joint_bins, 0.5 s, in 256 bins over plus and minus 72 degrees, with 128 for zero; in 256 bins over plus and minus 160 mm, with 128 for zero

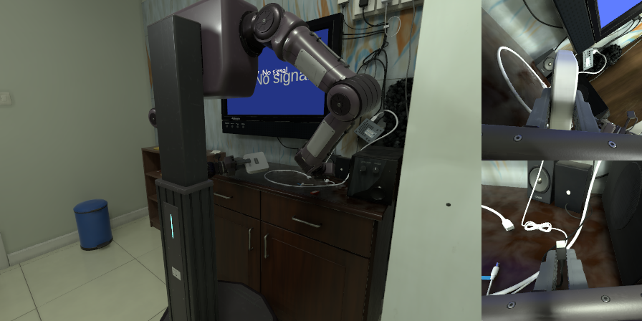R joints -8 52 -56 98 40 -16 40, 442 -261 851, 89 5 -46, 11 -99 12, 12. L joints -2 37 -74 73 55 40 -81, 364 110 868, 78 -62 11, -45 -43 78, 27. Torso joints 861. Base. Camera -547 -613 1145, 74 63 -22, 64 -77 -2

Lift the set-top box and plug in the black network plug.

142 133 111 126 124 154 64 1 173 126 94 127 97 127 77 0 128 128 128 128
